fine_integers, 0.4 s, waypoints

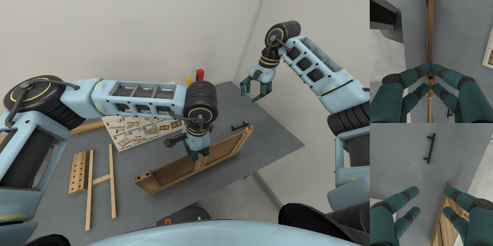R 534 -346 319, 0 0 -100, -86 -51 0, 36, tips 18 -26 132, 19 26 131, -19 26 131, -19 -26 131. L 320 -61 276, 4 0 -100, 95 32 4, 0, tips 18 5 130, 19 -8 130, -19 -11 132, -19 9 132. Base. Camera 130 -10 665, 62 -6 -78, -10 -99 0
53426,-34594,31921,27279,-15543,-11,3598,1842,-2605,13154,1857,2612,13125,-1857,2616,13141,-1857,-2629,13149,31988,-6077,27630,18168,25229,363,0,1831,524,13041,1857,-796,13030,-1857,-1073,13164,-1857,909,13159,0,0,0

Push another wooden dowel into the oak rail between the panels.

53439,-34572,31920,27276,-15540,-2,3585,1842,-2600,13151,1857,2615,13122,-1857,2618,13138,-1857,-2625,13144,32006,-6167,27227,18167,25232,360,0,1831,246,12945,1857,-422,12935,-1857,-341,12937,-1857,276,12940,-1,20,3
